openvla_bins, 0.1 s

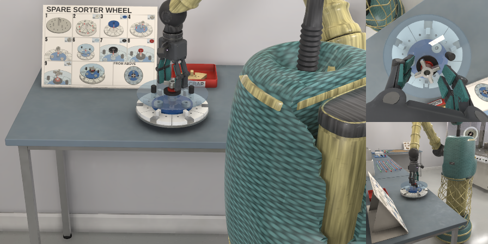R -34 -134 1993, -1 88 48, -71 -34 62, 68. Base. Camera 958, 2 -88 -47

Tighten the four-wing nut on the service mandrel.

128 128 128 128 92 109 154 128 128 128
